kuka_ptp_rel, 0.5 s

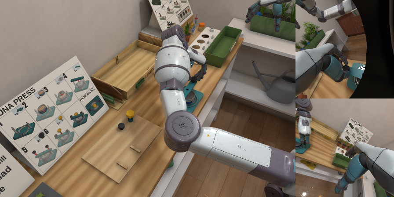R joints 147 69 -62 118 91 -104 47, 588 -337 1226, 0 0 -100, 100 0 0, 119, tips 21 -14 152, 30 130 154, 6 130 155. L joints 130 25 -77 78 127 -94 -70, 737 -15 1017, -1 0 -100, 64 77 -1, 22, tips 25 -37 153, 35 -82 155, 8 -78 154. Torso joints 280. Camera 316 822 1756, 47 -54 -70, -76 -65 0

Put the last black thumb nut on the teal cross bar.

R: PTP_REL {A1 -0.20, A2 0.07, A3 -0.09, A4 0.07, A5 -0.09, A6 0.17, A7 -0.01}
L: PTP_REL {A1 3.88, A2 11.43, A3 -1.54, A4 5.90, A5 -2.49, A6 10.19, A7 18.86}
L: GRIP(44.8)
L: SET_thumb({thumb_x -2.3, thumb_y 11.4, thumb_z 0.6})
L: SET_index({index_x -0.9, index_y -8.7, index_z -0.6})
L: SET_middle({middle_x 1.1, middle_y -12.5, middle_z 0.6})
SET_torso({t1 1.5})
